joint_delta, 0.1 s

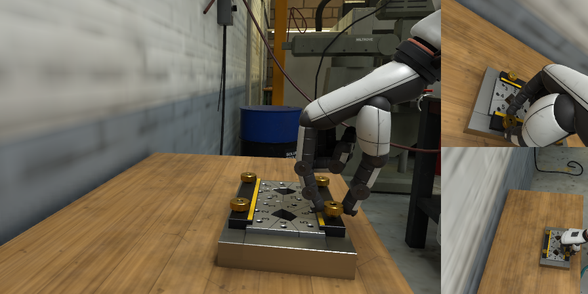R joints -35 -20 141 -58 49 68, 438 151 77, 3 -1 -100, 96 -27 3, 7, tips 16 46 177, 28 86 178, 10 63 98, -14 59 89, -30 58 80. Torso joints 455. Base. Camera 520 618 243, 16 -97 -20, -99 -16 1

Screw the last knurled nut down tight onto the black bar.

R499501499500501501493t512515496i496488496m500500500r500500500l500500500 B500500500
